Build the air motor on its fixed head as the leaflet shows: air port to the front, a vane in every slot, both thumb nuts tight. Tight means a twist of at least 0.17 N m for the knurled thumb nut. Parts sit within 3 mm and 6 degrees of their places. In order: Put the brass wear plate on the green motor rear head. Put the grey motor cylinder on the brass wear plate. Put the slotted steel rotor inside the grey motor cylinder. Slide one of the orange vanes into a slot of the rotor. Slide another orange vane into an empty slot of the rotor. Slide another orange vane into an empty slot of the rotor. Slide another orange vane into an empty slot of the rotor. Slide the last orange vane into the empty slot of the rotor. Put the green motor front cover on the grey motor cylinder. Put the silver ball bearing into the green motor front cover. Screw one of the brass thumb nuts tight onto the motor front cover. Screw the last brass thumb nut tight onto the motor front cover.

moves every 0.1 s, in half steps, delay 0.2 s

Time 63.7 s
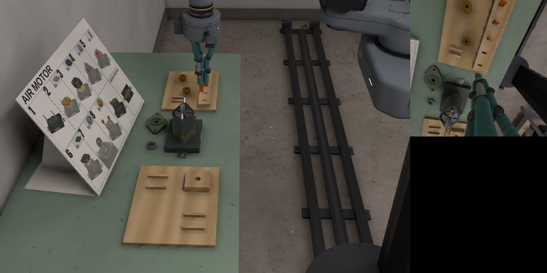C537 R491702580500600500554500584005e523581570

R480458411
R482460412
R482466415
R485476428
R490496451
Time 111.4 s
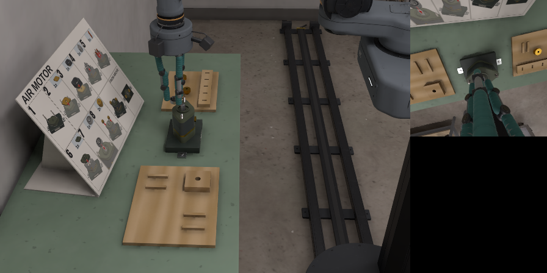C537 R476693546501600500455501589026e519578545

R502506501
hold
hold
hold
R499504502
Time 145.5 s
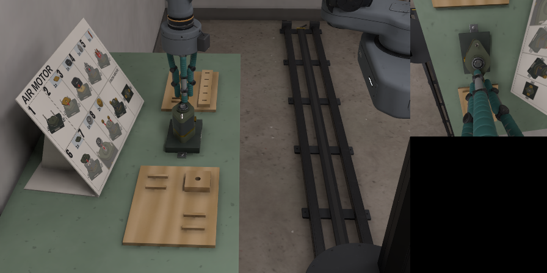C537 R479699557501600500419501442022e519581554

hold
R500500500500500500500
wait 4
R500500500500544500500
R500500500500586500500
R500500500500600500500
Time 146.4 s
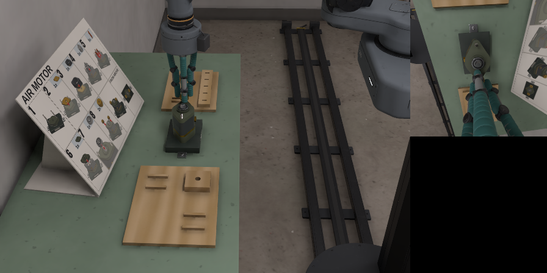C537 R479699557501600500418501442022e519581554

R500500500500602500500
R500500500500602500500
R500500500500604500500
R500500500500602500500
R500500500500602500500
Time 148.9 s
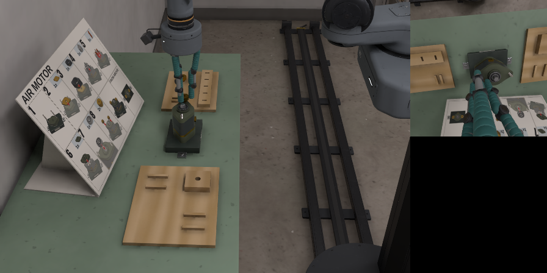C537 R479699556501600500547499412022e518582545

R502498501500558500500
R502498501500520500500
hold
hold
R502498501500454500514
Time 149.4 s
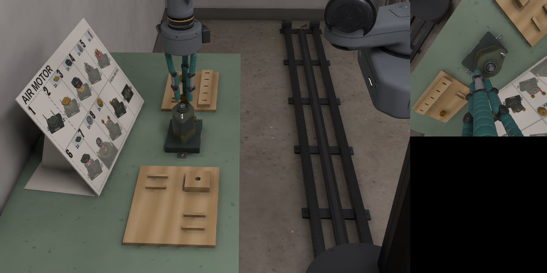C537 R479699556501600500484500401022e518583543

R502498501500408500507
R500498500500390500500
R498500499500390500500
R498502499500390500500
R500500500500392500500
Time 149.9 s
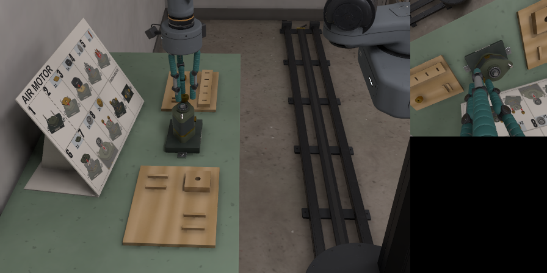C537 R480699557501600500527500404029e518582545

R500500500500392500500
R500500500500392500500
R500500500500392500500
R500500500498392499500
R500500500498392499500
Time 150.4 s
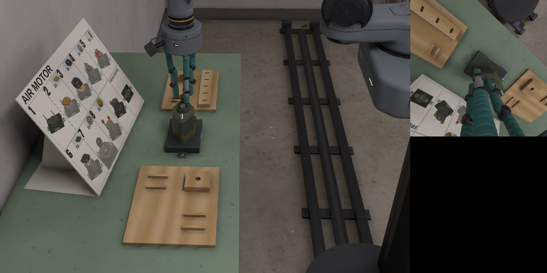C537 R479699557501600500599500485029e517581547

R500500500500390500500
R500500500500390500500
R500500500500392500500
R500500500498394499500
R500500500498392499500
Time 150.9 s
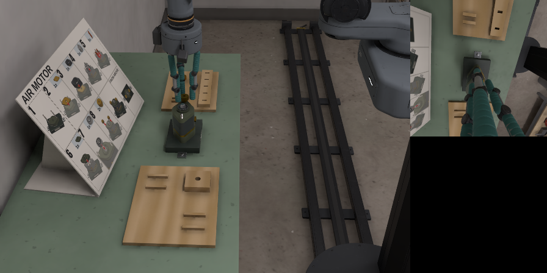C537 R479699557501600501562499578029e517580549

R500500500500390500500
R500500500500390500500
R500500500500390500500
R500500500498392499500
R500500500498394499500
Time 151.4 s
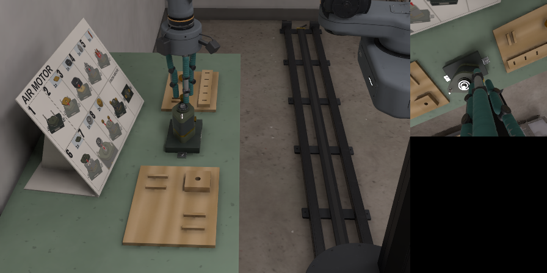C537 R479699557500600500465500594029e518580551

R500500500500392500500
R500500500500390500500
R500500500500390500500
R500500500500392500500
R500500500500400500500
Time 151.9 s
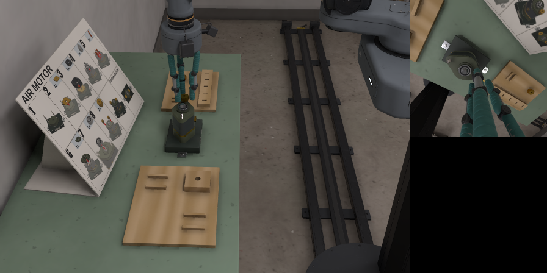C537 R479699557501600500404501527029e518581553

R500500500500438500500
R500500500500480500500
hold
R500500500500500500487
hold
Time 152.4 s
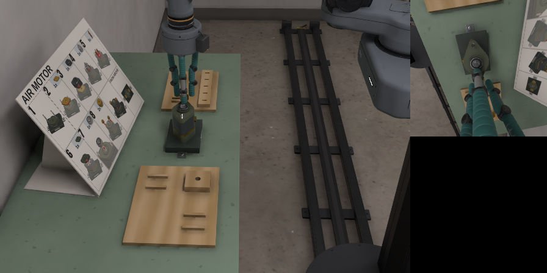C537 R479699557501600500414501450029e519581554

hold
hold
hold
R500500500500500500493
hold
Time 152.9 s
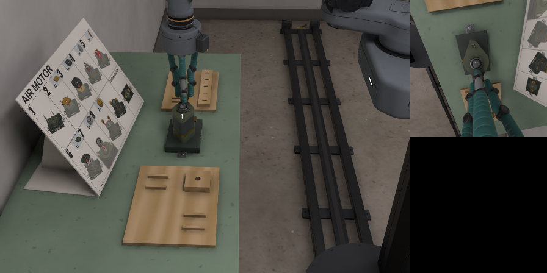C537 R479699557501600500414501450023e519581554

hold
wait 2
R500500500500544500500
R500500500500590500500
R500500500500604500500
R500500500500602500500
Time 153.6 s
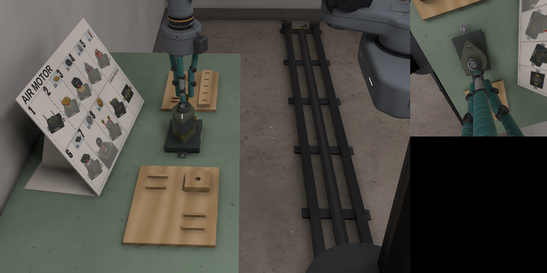C537 R479699557501600500408501462022e519581554

R500500500500604500500
R500500500500604500500
R500500500500604500500
R500500500500598500500
R500498500500574500500
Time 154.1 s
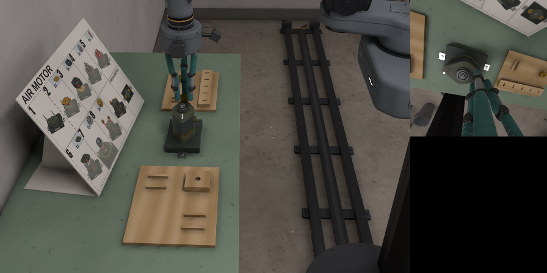C537 R479699557501600500423501564022e518581552

R500498500500550500500
R500498500500536500500
R500498500500534500500
R500498500500534500500
R500498500500534500500
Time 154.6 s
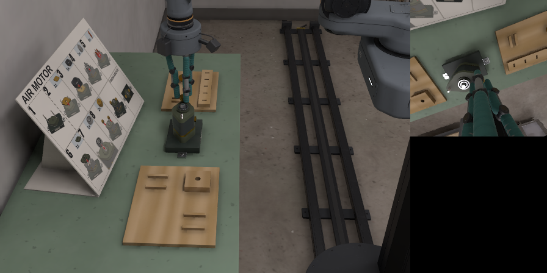C537 R479699557501600500471500596022e517581551

R500498500500534500500
R500498500500534500500
R500498500500534500500
R500498500502534501500
R500498500502534501500
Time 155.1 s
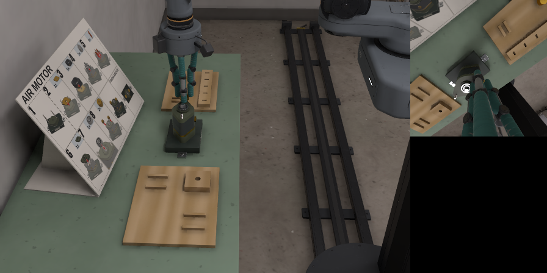C537 R479699557501600500504500600022e517581551

R500498500500534500500
R500498500500534500500
R500498500500534500500
R500498500500534500500
R500498500499534502500
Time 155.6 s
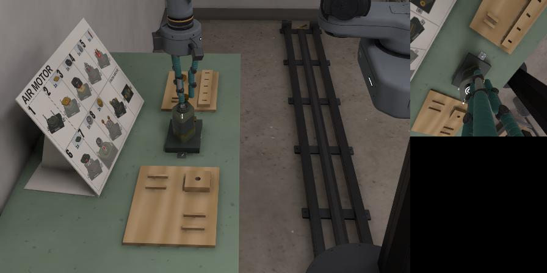C537 R479699557501600500536499593022e517580550

R500498500499534502500
R500498500500538500500
R500498500500564500500
R500498500500590500500
R500498500500600500500
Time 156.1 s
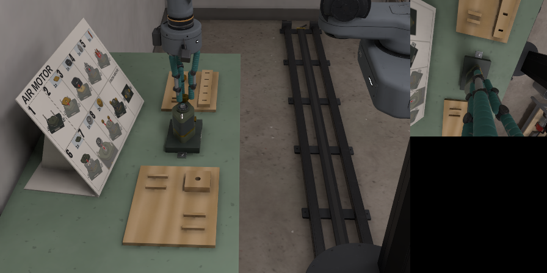C537 R479699557501600500568500573022e517580549

R500498500502602501500
R500498500502604501500
R500498500500604500500
R500498500500604500500
R502498501500604500500
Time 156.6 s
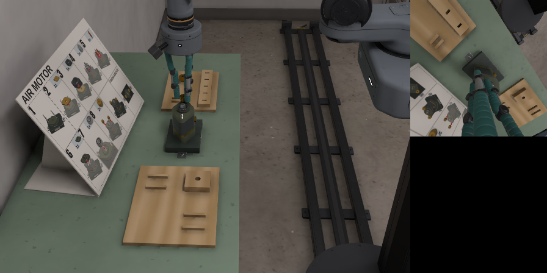C537 R479699556501600500599499486022e517581547

R502498501500604500500
R500498500500606500500
R502498501500604500500
R502498501500598500500
R502498501501564498500
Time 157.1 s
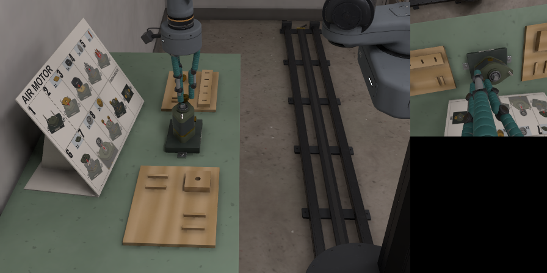C537 R479699556501600499543499410022e518582545

R500500500500484500500
hold
hold
hold
hold
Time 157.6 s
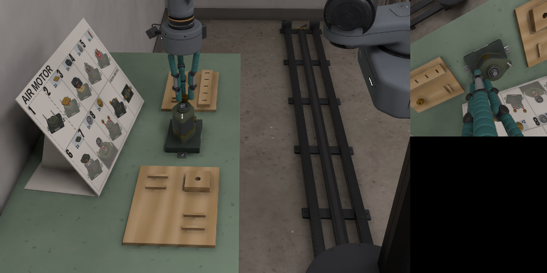C537 R479699556500600499523499403022e518582544

R500500500500512500490
R500500500500524500500
R500500500500530500500
R500500500500532500500
R500500500500490500500
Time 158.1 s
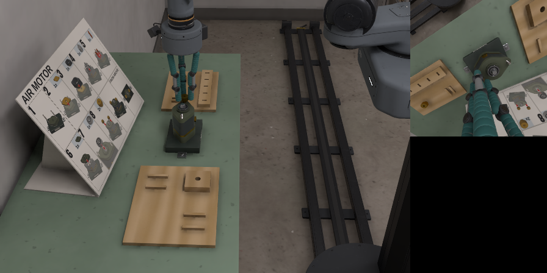C537 R479699556500600499513499401022e518582544

hold
hold
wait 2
R500500500500500500515
R500500500500500500507
hold
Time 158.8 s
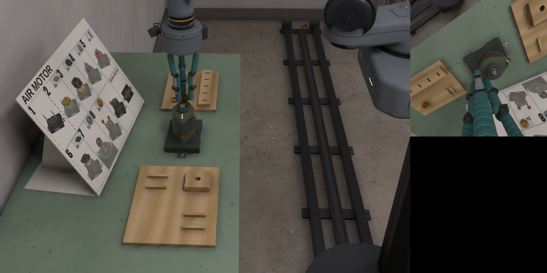C537 R479699556500600499515499401021e518582544

hold
hold
hold
R500486500500498500500
R499472504500494500506
R500476520500488500500
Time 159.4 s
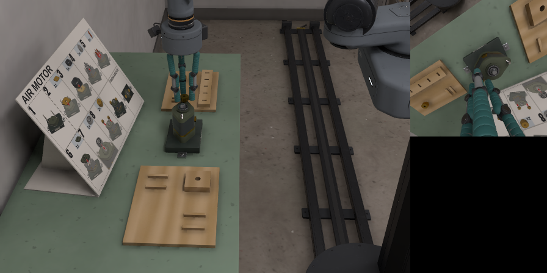C537 R479699556500600499515499401029e518582544

R499488534500482500500
R496500545500482500500
R496506550500482500500
R497514566502470501500
R495520582502458501500
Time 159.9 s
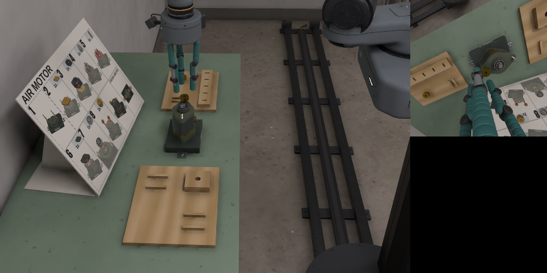C537 R479695563500600500526500404035e520581548

R494526596502452501500
R494530602502452501500
R494530602502454501500
R493530601502454501500
R494530599503452502500
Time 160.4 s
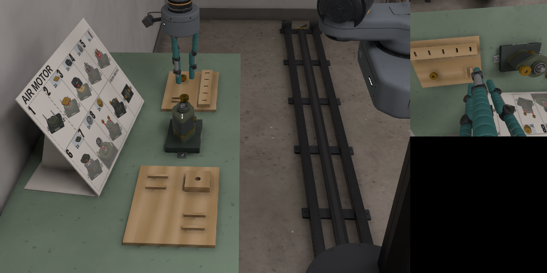C537 R478700583500600500557500418035e517588565

R494530599503452502500
R494526589502456501500
R495524572502462501500
R496526548502478504500
R498528526500492503500
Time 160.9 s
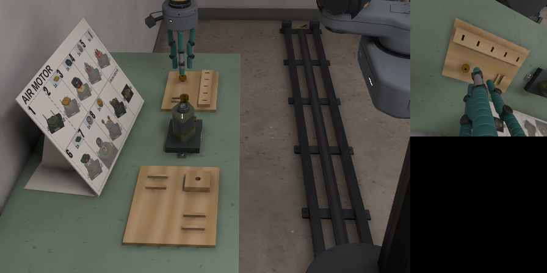C537 R476709612500600501589501454035e517602584

R498518509502498501500
hold
hold
hold
R500514500500486500500
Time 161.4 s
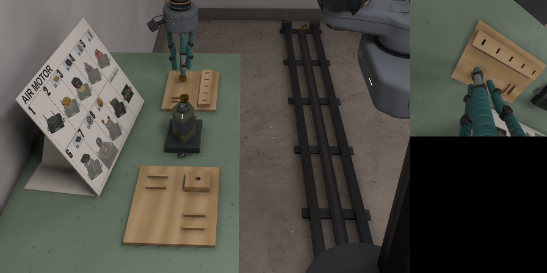C537 R475714619499600501593502464035e517609589

R500526500500474500500
R500530500500482500500
R499526502499494502500
R500516500
R500504500500500500500
